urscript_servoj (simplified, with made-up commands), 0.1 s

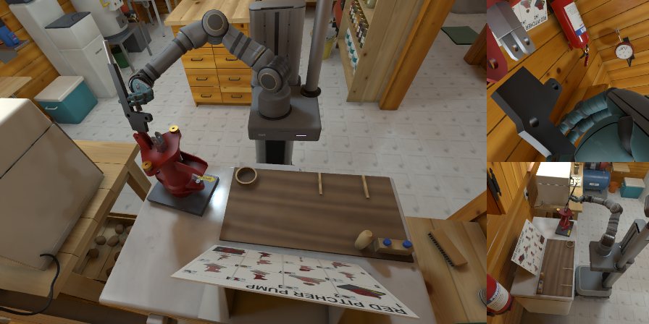R joints 113 52 60 85 -113 -83 -30, 387 -377 376, 93 -19 32, 15 98 13, 18, tips 12 23 104, 20 54 105, 5 54 105. Torso joints 581. Base. Camera 853 20 722, -62 -14 -78, -12 99 -9
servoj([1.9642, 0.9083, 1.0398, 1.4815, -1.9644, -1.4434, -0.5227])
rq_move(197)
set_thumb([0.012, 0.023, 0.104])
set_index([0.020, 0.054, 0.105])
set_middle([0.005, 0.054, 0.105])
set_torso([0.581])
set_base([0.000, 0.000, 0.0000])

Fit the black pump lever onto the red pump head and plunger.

servoj([1.9616, 0.9204, 1.0358, 1.4957, -1.9619, -1.4417, -0.5454])
rq_move(244)
set_thumb([0.015, 0.049, 0.094])
set_index([0.018, 0.041, 0.100])
set_middle([0.004, 0.041, 0.099])
set_base([0.000, 0.000, -0.0002])
